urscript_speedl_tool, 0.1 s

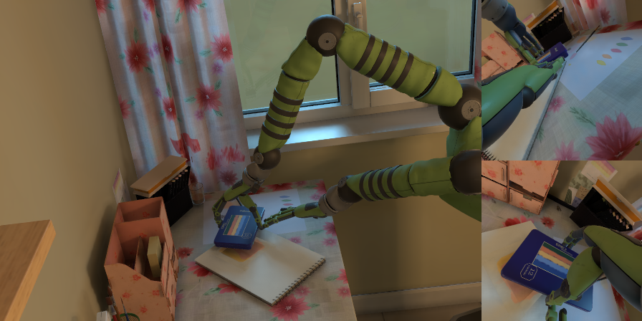R -143 1065 1497, 3 100 -1, -96 3 27, 106, tips 14 -11 145, 23 109 144, 7 110 143. L 33 1129 1472, -21 98 6, 94 22 -27, 30, tips 63 -122 85, 27 -162 112, 4 -171 122. Camera 1125, -7 49 87, 99 14 0

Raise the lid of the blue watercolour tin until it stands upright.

speedl(in_tool([0.000, 0.000, 0.000, 0.19, 0.05, -0.01]), a=5) # right
rq_move(57) # right
set_thumb([0.000, 0.000, 0.000]) # right
set_index([0.000, 0.000, 0.000]) # right
set_middle([0.000, 0.000, 0.000]) # right
speedl(in_tool([0.000, 0.000, 0.000, 0.00, 0.00, 0.00]), a=5) # left
rq_move(187) # left
set_thumb([0.000, 0.000, 0.000]) # left
set_index([0.000, 0.000, 0.000]) # left
set_middle([0.000, 0.000, 0.000]) # left
